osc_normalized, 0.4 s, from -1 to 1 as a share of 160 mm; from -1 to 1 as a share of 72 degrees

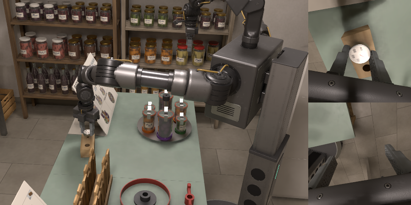R 501 -389 301, -1 0 -100, 51 -86 0, 92. L 615 350 80, 0 0 -100, -99 -15 0, 38. Base. Camera -313 1303 993, 45 -74 -50, -84 -54 4

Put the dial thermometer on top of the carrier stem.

[0.000, 0.000, 0.000, 0.000, 0.000, 0.000, -0.68, -0.004, -0.002, 0.199, 0.000, 0.000, 0.000, 0.49, 0.000, 0.000, 0.000]
